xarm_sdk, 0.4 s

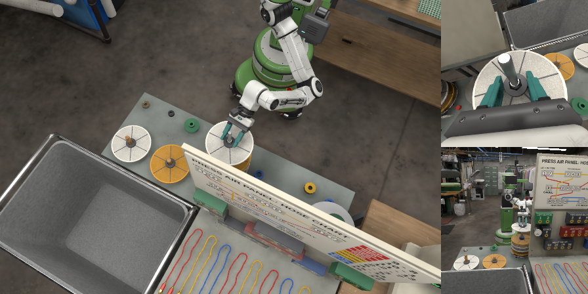R 906 55 313, 78 -13 -61, -16 -99 0, 49. Base. Camera 1382 264 1548, -33 -17 -93, -44 90 -1
arm.set_servo_cartesian([905.6, 54.6, 313.1, 179.8, -52.1, -8.8])
arm.set_gripper_position(441)
base.move(0.0, 0.0, 0.0)

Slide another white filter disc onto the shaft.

arm.set_servo_cartesian([905.2, 54.6, 239.0, 179.8, -52.1, -8.8])
arm.set_gripper_position(354)
base.move(-0.1, 0.0, 0.0)
